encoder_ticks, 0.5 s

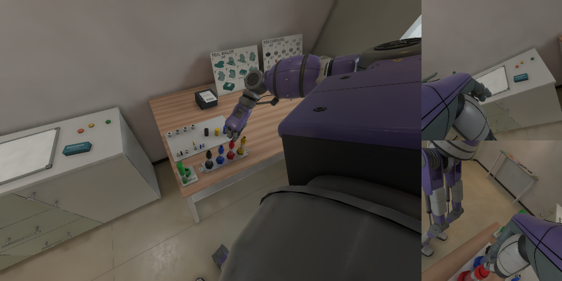R joints 77 92 -85 99 127 -67 -101, 299 -393 140, 0 0 -100, -3 100 0, 0, tips 15 41 124, 17 52 126, 6 44 66, -10 42 58. L joints 95 60 -38 117 73 -106 44, 447 264 445, 0 0 -100, -100 0 0, 96, tips 15 12 123, 21 -106 124, 4 -106 125, -13 -107 122. Torso joints 498. Base. Head -45 50. Camera 102 -54 579, 45 -45 -77, -71 -71 0
2921,3094,1085,3178,3498,1283,902,0,15,41,124,17,52,126,6,44,66,-10,42,58,3132,2732,1612,3380,2881,843,2551,96,15,12,123,21,-106,124,4,-106,125,-13,-107,122,498,0,0,2048,1536,2617

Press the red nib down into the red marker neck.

2932,3127,1110,3212,3499,1255,926,0,15,46,123,17,46,123,6,44,67,-10,41,60,3132,2732,1612,3380,2881,843,2552,96,15,12,123,21,-106,124,4,-106,125,-13,-107,122,498,0,0,2048,1536,2617
